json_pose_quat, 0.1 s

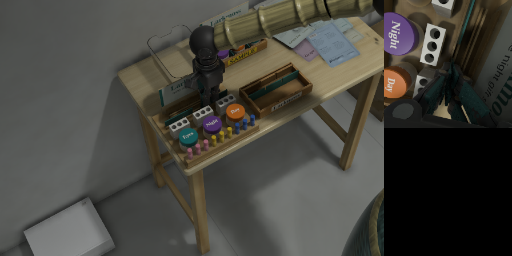R 771 187 51, 0 0 -100, 99 17 0, 2. Camera -190 521 1324, 56 -16 -81, -35 -93 -6
{"arm": {"position": [0.771, 0.187, 0.051], "rotation": [0.000, -0.644, -0.765, 0.003], "gripper": 0.002}}

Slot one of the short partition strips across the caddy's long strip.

{"arm": {"position": [0.770, 0.185, 0.073], "rotation": [0.000, -0.617, -0.787, 0.003], "gripper": 0.000}}
